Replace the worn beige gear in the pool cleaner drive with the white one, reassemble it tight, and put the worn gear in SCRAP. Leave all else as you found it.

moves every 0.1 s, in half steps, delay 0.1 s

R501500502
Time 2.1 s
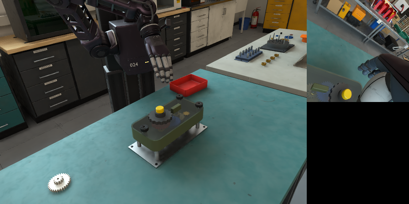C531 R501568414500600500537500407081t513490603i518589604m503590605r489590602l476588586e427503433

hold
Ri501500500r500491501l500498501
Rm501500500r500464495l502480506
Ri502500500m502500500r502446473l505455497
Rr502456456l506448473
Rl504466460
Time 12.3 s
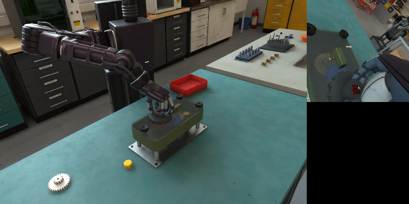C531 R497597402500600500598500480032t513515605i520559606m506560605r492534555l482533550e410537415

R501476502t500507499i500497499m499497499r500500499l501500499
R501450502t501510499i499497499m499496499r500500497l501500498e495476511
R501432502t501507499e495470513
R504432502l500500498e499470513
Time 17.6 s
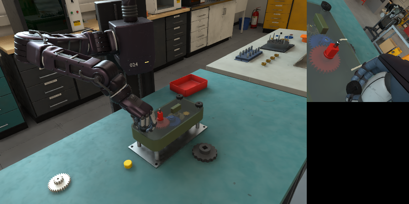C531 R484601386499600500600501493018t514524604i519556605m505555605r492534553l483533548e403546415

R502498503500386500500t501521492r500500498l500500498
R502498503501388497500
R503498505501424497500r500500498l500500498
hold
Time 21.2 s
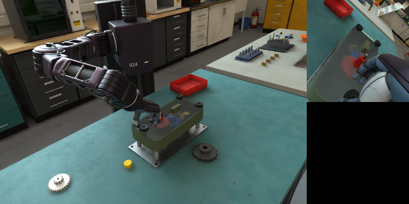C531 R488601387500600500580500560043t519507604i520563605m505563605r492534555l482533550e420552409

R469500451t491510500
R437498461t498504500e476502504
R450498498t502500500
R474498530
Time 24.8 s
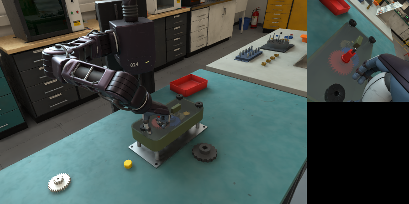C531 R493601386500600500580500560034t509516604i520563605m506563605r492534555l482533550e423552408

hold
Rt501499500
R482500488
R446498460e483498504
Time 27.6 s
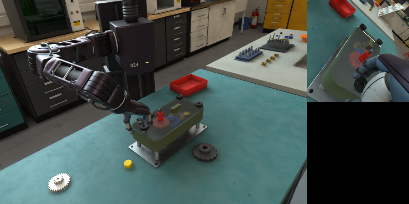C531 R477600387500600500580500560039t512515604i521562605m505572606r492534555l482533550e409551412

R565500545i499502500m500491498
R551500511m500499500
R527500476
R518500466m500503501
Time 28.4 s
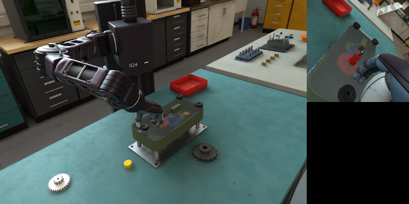C531 R491601385500600501580500560038t511513604i520563605m505564605r492534555l482533550e422552408

R435496462t500503500
R449498496t503500500
R476498529
R481500542
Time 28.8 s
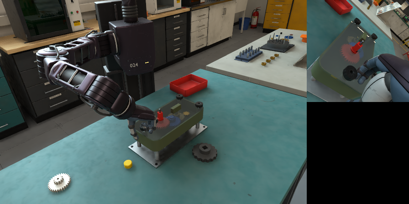C531 R483600381500600500580499560039t512515605i518570605m505564605r492534555l482533550e416553410

R470498538i502492500e457494512
R463500528i501491500e459494514
R489500534m500492499e475488510
R539502551i500499500m499490498
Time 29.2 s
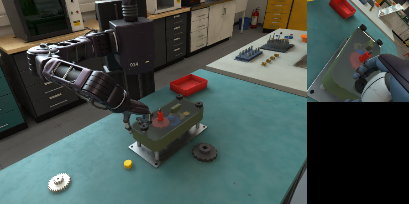C531 R477600387500600500580500560038t512515604i520562605m506570606r492534555l482533550e409552412

R565500542i500502500m499494499
R550500509m500499500
R526498477m500501501
R519498468
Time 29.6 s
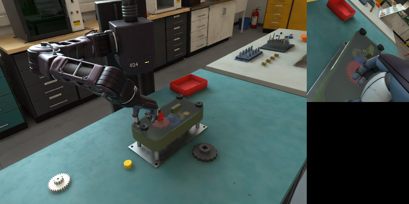C531 R486600392500600500580500560035t516515605i520563605m505562605r492534555l482533550e414551410

R527498469
R540500473t492505499m500501500
R516500470t495509499
R463498453e502504499
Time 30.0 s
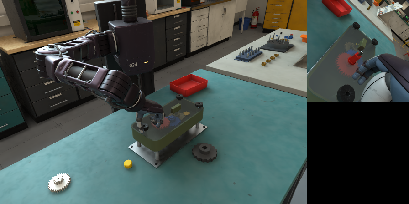C531 R491601385500600501580500560037t511514604i520564605m505564606r492534555l482533550e422552408

R434496460t501501500e476498504
R451498495
R476500529
R479500541i501496500
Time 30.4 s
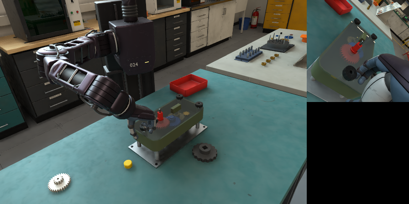C531 R483600381501600500580499560038t512516604i519569605m505564605r492534555l482533550e417552410

R488500535i501492500
R512500521i500490499
R527500511i500493500m501494499
R522500507i500499500m500495499
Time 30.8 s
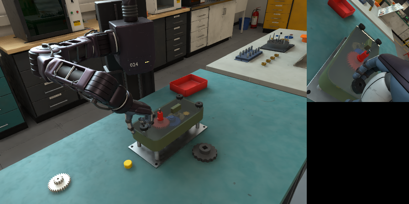C531 R482600386500600500580500560036t512515604i520562605m505565606r492534555l482533550e415552410

R509498506t501504500i500496500m500494499
R502496503i500495500m500495500
Rm500495500
R502496503t500504500i500496500m500496500
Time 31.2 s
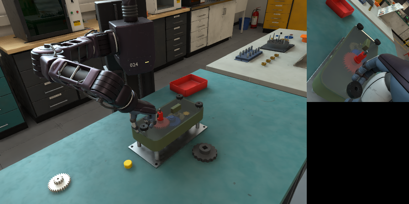C531 R484600386500600500580500560026t513519604i520557605m505558605r492534555l482533550e415552410

R502498503i500495500m500495500
Rt500503500i500495500m500496500
Rt500499500i500499500m500495500
Rt500503499i499498499m500499499
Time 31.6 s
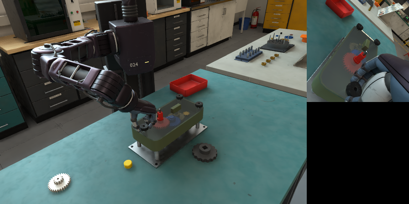C531 R484600387500600500580500560022t513520604i520554606m505555605r492534555l482533550e415552410

R501496502t501508498i499496498m500498498r500500498l500500498
R501494502t501511497i499495498m500497498
R501492502t500508499i499496499m500497499r500500497l501500498
R501492502l501501498
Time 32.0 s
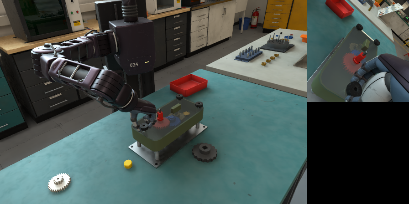C531 R484599387500600500580500560020t513522604i520554605m505555605r492534554l482533548e415551410

Rr499500498
Ri500495499r499500498l500500498
Rt501508498m500496499r500500498l500500498
Rr500500498
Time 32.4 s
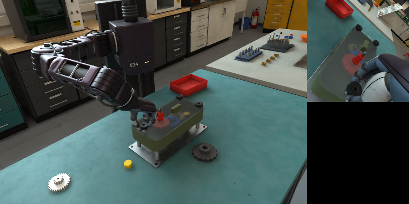C531 R484599386500600500580500560020t513522604i520554605m505555605r491534551l482534546e415551410

Rr500500498l500500498
R499494503r500500498
R499486503
R499478496500508500500
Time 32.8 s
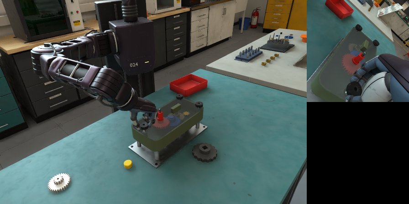C531 R484598386500600500580500560020t513522604i521554605m506555605r492534549l482534544e415551410

R498472482500524500500r500501499l500501499
R494486460498548501500e481484508
R491512441498572501500e474490511
R489536430500584500500e474502508
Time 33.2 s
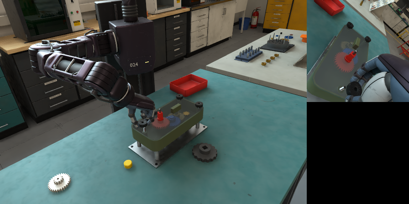C531 R483595379499600500594501534020t513522604i520554605m506555605r492535548l482535543e412548411

R489550430500584500500e478506507
R490562439499574498500r500501499
R493578451497562499500
R495588467497542499500
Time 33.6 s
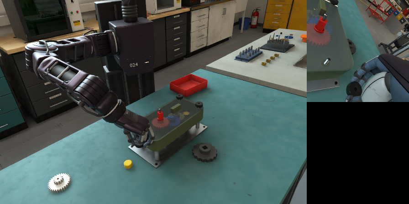C531 R481605367500600501599500488020t513522604i520554605m506555605r492535547l482535543e410551412

R498596482498524501500
R499584491500512500500e511534495
R499558498e508522497
R501528502t500504499i499498499m500498499e503516498
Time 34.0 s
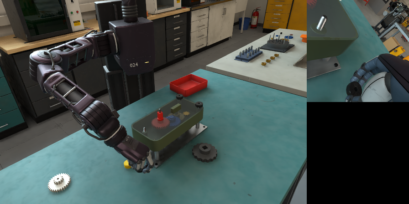C531 R480624363500600501596500472020t513522604i520554605m506555605r492535547l482535543e412557410

R501514504t500499500i500499500m500499500e498508501
Rt500498500i500502500m500502500e502502499
R501502502t500496500i500504500m500505500
Rt500494500i500509500m500508500r500500501l500500501
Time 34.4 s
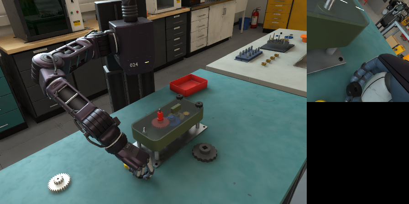C531 R480626363500600500596500472024t513519604i520555605m506557605r492535547l482535543e412558410

Rt500496500r500499505l500499503
Rt500498500i500506500r500499504
R502496503l501499505
R502482503t500501500r500500502
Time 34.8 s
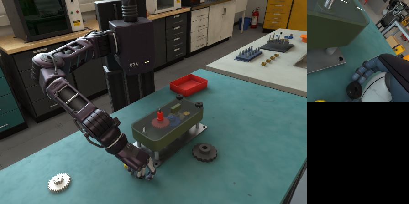C531 R480626363500600500596500472035t512515604i520563605m506563605r492534551l482534547e412558410

R502462503
R499424503i500499500r500500502
R501392504l500500501
R507384514498502501500r500500502
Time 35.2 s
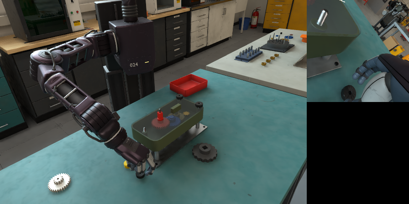C531 R480613364500600500596500472034t513516604i520563605m506563605r492534553l482533549e410552411

R516392530500504500500e489436515
R528416551500506500500
R537434572500508500500r500500501
R549458593500512500500
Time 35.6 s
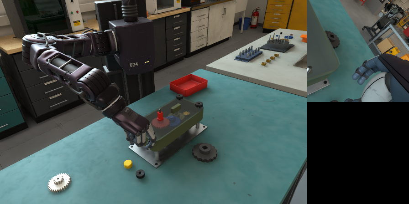C531 R485595372500600500595500468034t513516604i520562605m506563605r492534555l482533550e408540415

R554474606500514500500e507448517
R560484616500514500500e519450514
R563486620503514501500e529460507
R563486620503514501500e541462503
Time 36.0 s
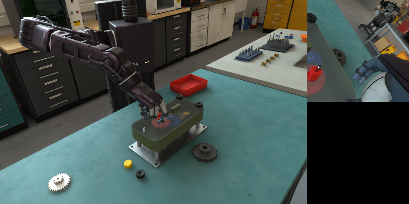C531 R496591394500600499591500459034t513516604i520562605m506563605r492534555l482533550e412529417

R563486620502514499500e555458506
R563486620502516499500
R561488618502516499500
R559498610502514499500
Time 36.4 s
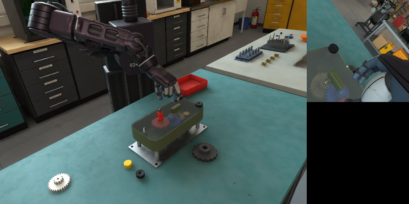C531 R506588415500600500587500451034t513516604i520562605m506563605r492534555l482533550e425521419

R552512600500512500500
R537538572500510500500
R522558543
R511556519502502499500e540532485
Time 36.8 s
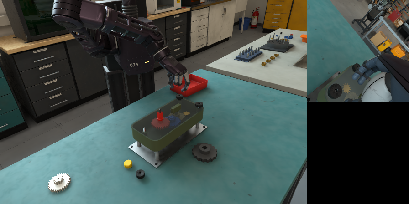C531 R516594433500600499583500445034t513516604i520562605m506563605r492534555l482533550e441521419

R505540507t500504500i500495500m500495500e521524488
R501524502e509514492
R499516503t500504500i500495500m500495500
Rt500504500i500495500m500495500
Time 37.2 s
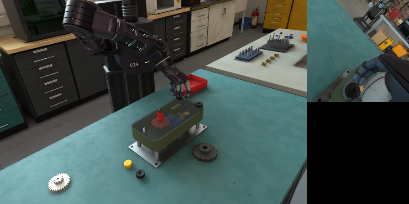C531 R516600433500600500583500445027t513519604i520558605m506559605r492534555l482533550e444524417

R501502502i500495500m500495500
Rt500504500i500495500m499500500
Ri499498499m500498499
Rt501513497i498494498m500494498r500500499l500500499
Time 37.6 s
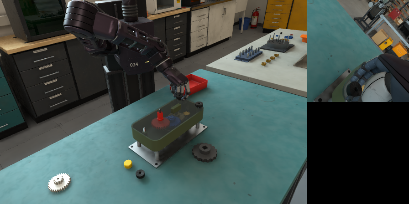C531 R516601433500600500583500445022t513521605i521555606m505557605r492534555l482533550e445524417

R499500503500476500500t501516495i498492497m500491497r500500497l500500498
R499500503501430502500
R499500503501408502500t502516495i499490497m499491497l501500498e458484507
R499500503500422500500t502517495i499489497m500490497r499500498l501500498
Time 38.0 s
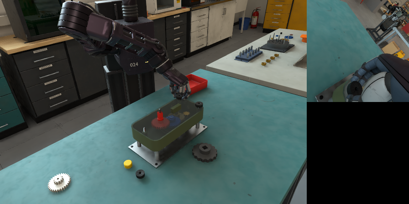C531 R516601433499600500599501485019t513524604i520555605m505555605r492534552l482533548e439524417

R499500503500440500500t502519494i498488497m500489496r499500498e509456528
R501498502500448500500t501521492i498487496m500488495r500500498l500500498e507476514
R503498501499450498500t501522492i498487496r500500498l500500498
R504500502500440500500t501521493r500500498e460608442
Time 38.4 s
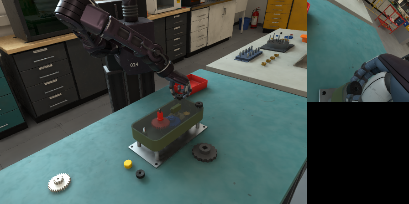C531 R516601434500600499598500521019t513523604i520554605m505554605r492534550l482533545e438521418

R501500502500424500500t501516495i499492498m500493498r500501498l500500498e462650434
R500498500502418499500t501519494i498492497m500493497r500501498
R501498502502442499500t501522493i498490497m500491497l500501499
Rt501523492i497488496m500489496r500501499l500501499
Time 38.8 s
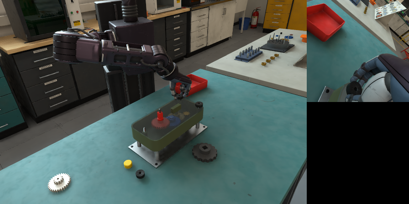C531 R516601433500600501579499561019t513523604i520554605m505554605r492535548l482534544e435545409

hold
Rt500520493i498489496m500491496l500501499
Rt500516495i499491497m500493497
R501500502t500508498i500495499m500496499
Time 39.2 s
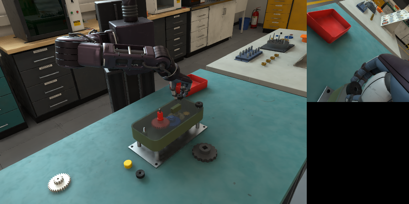C531 R516601433500600501579500562019t513523604i520554605m506554605r492536547l482535543e435545409

Rt500501500i499500500m500499500l500499500
R501502502t500498500i499502500m500502500
Rt500496500i499504500m500504500
R504504519t500492500i500509500m500509500r500500501l500500501
R506502552m500510500r500499504l501499504
R511500551t500496500i500505500m500505500r500499503
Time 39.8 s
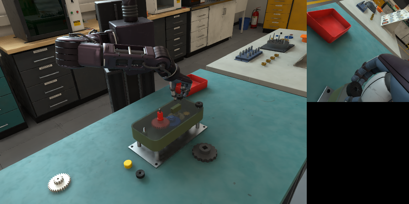C531 R516601435500600500579500562033t513515605i520561606m506561606r492536548l481534543e436544409

R513500515r500499505
R516500477t499501500r500499504l500500504
R520500465t499501500r500499504
R528500466r500500502l500500503
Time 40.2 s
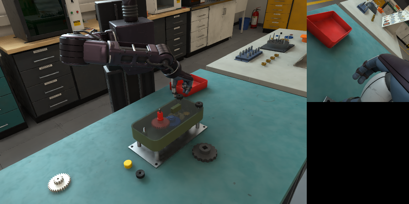C531 R518601437500600501579500562039t521513605i520564606m506564606r492534554l482533549e439545409

R540500470t491503500r500500501
R520500465t490508500
R471500450t491511499e459510497
R437500458t495507499
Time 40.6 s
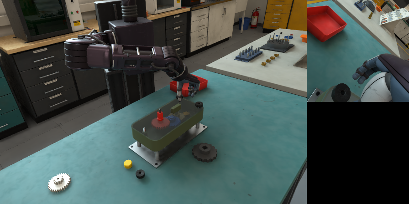C531 R522601431500600501579500562037t512514605i520564606m506564606r492534555l482533550e438548408

R448500495
R475500527t502500500
R481500542499498503500t504497500i501495499
R469500540i503492499
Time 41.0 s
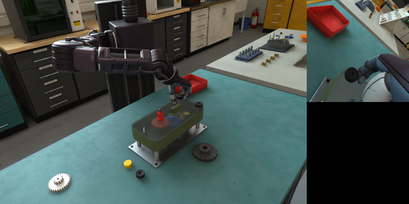C531 R514601430500600500579499561038t510517604i518571606m505565606r492534555l482533550e431547408

R461500532i502490499
R483500536i501492499m501493498
R536500553i500499500m500489498e550476502
R563500546i500502500m500492498
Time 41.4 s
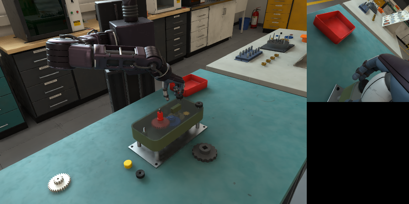C531 R510601436500600500579500562035t512515604i520560605m506566605r492534555l482533550e432545409

R553500510i500503501m500499500
R527500476
R518500466m500502501
R528500466t493499501
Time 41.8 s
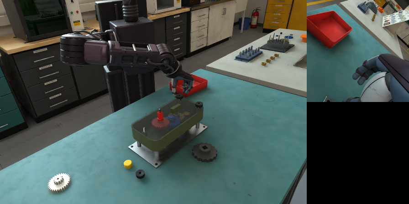C531 R518601438499600501579500562034t520516604i520563605m505562605r492534555l482533550e439545409

R539500468t490499501
R520500462t489505500
R469500448t489511499e456512496
R439498457t496506499
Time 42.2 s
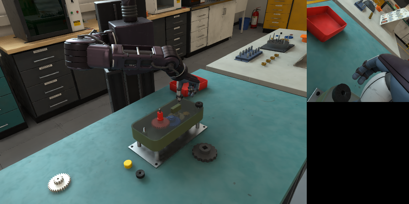C531 R522601431499600500579500562038t513512605i520563606m505563605r492534555l482533550e438548408

R449498496t500502500
R476500529t503500500
R481502542t503499500
R468500541i503493499
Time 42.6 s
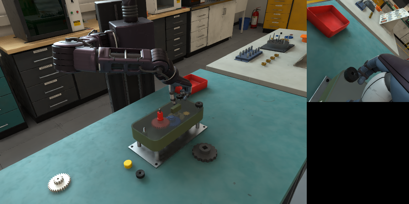C531 R514601429500600500579500561038t511516604i518570606m505563605r492534555l482533550e431547408

R459500533i502491499
R484500537i500493499e497486502
R536500553i500499500m501490498e550474502
R562500545i499501500m500493498e572480502
